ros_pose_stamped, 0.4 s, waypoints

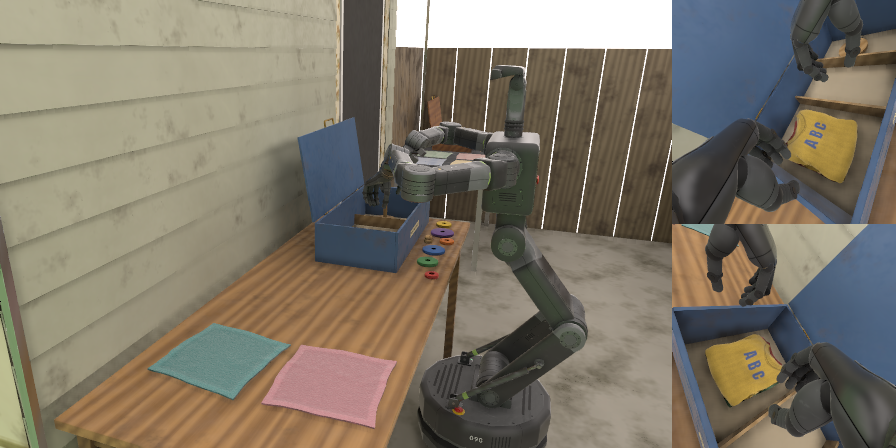R 437 -53 1032, -2 0 -100, 82 58 -2, 29, tips 15 25 124, 21 69 125, 4 69 125, -13 70 122, -27 72 109. L 436 130 1031, -3 0 -100, -82 57 2, 29, tips 15 -25 125, 21 -69 125, 4 -69 125, -13 -70 121, -28 -72 110. Base. Camera -66 1949 1572, 33 -89 -31, -94 -35 1
right_pose: {position: {x: 0.4369, y: -0.0531, z: 1.0319}, orientation: {x: -0.461, y: -0.887, z: 0.005, w: 0.011}}
right_gripper: {position: 0.0289}
right_thumb: {thumb_x: 0.0146, thumb_y: 0.0248, thumb_z: 0.1241}
right_index: {index_x: 0.0212, index_y: 0.0688, index_z: 0.1251}
right_middle: {middle_x: 0.0038, middle_y: 0.0686, middle_z: 0.1254}
right_ring: {ring_x: -0.0127, ring_y: 0.0699, ring_z: 0.1217}
right_little: {little_x: -0.0275, little_y: 0.0717, little_z: 0.1092}
left_pose: {position: {x: 0.4358, y: 0.1296, z: 1.0314}, orientation: {x: 0.464, y: -0.886, z: -0.007, w: 0.012}}
left_gripper: {position: 0.0294}
left_thumb: {thumb_x: 0.0147, thumb_y: -0.0248, thumb_z: 0.1246}
left_index: {index_x: 0.0209, index_y: -0.0689, index_z: 0.1251}
left_middle: {middle_x: 0.0043, middle_y: -0.0695, middle_z: 0.1254}
left_ring: {ring_x: -0.0127, ring_y: -0.0696, ring_z: 0.1214}
left_little: {little_x: -0.0275, little_y: -0.0716, little_z: 0.1096}
base: {forward: 0.0000, left: 0.0000, turn_left: 0.000}

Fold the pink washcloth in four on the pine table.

right_pose: {position: {x: 0.4331, y: -0.0613, z: 1.0428}, orientation: {x: -0.461, y: -0.888, z: -0.002, w: 0.000}}
right_gripper: {position: 0.0287}
right_thumb: {thumb_x: 0.0147, thumb_y: 0.0246, thumb_z: 0.1241}
right_index: {index_x: 0.0211, index_y: 0.0689, index_z: 0.1251}
right_middle: {middle_x: 0.0038, middle_y: 0.0687, middle_z: 0.1254}
right_ring: {ring_x: -0.0126, ring_y: 0.0700, ring_z: 0.1216}
right_little: {little_x: -0.0275, little_y: 0.0719, little_z: 0.1092}
left_pose: {position: {x: 0.4315, y: 0.1384, z: 1.0419}, orientation: {x: 0.464, y: -0.886, z: -0.002, w: 0.000}}
left_gripper: {position: 0.0295}
left_thumb: {thumb_x: 0.0148, thumb_y: -0.0246, thumb_z: 0.1246}
left_index: {index_x: 0.0209, index_y: -0.0690, index_z: 0.1251}
left_middle: {middle_x: 0.0043, middle_y: -0.0696, middle_z: 0.1253}
left_ring: {ring_x: -0.0127, ring_y: -0.0696, ring_z: 0.1213}
left_little: {little_x: -0.0275, little_y: -0.0717, little_z: 0.1096}
base: {forward: 0.0000, left: 0.0002, turn_left: 0.000}
